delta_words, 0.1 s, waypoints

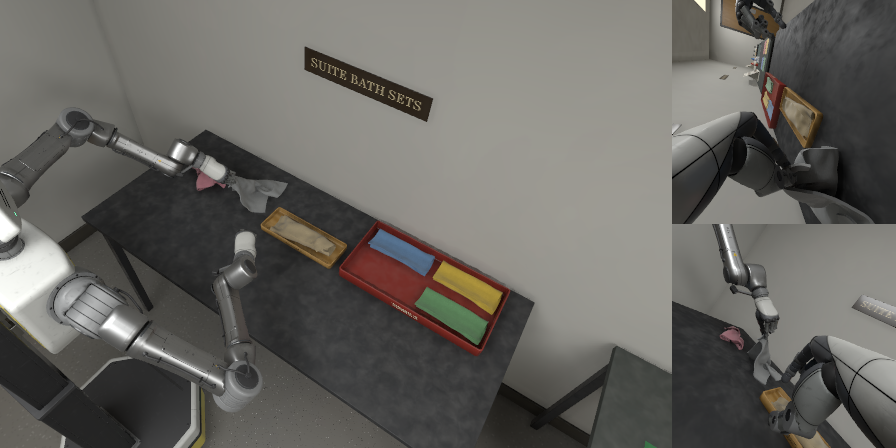R -249 1260 936, -3 86 50, -4 -51 86, 27, tips 14 21 134, 16 81 136, 7 47 80, -11 43 71. L -345 1267 1260, 44 76 47, -77 5 64, 0, tips 17 -40 135, 18 -57 136, 7 -48 68, -11 -46 60. Base. Camera 1433, 4 77 64, 100 -6 0

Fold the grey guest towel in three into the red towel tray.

R left 1 tipaway 0t500500500i500500500m500499500r500500500 L left 7 up 41 near 7 tipnear 2 ccw 8 tipright 2 open 1t503475490i505524489m500500501r500500500 B500500500
